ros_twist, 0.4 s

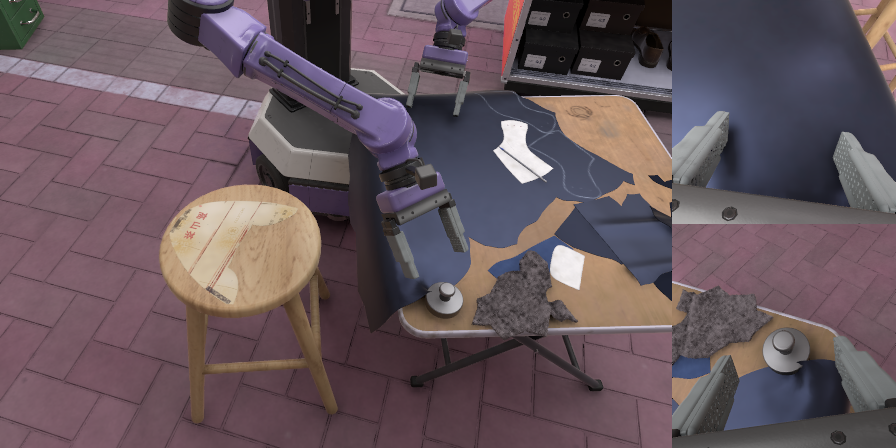R 711 -312 81, 72 -5 -69, -7 -100 0, 86. L 371 4 19, 41 -56 -72, -80 -59 0, 94. Camera 999 -702 712, -52 37 -77, 58 82 0

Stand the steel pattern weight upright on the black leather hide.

right_twist: {linear: {x: 0.075, y: -0.005, z: -0.102}, angular: {x: 0.00, y: 0.00, z: 0.00}}
right_gripper: {position: 0.086}
left_twist: {linear: {x: 0.000, y: 0.000, z: 0.000}, angular: {x: 0.00, y: 0.00, z: 0.00}}
left_gripper: {position: 0.094}
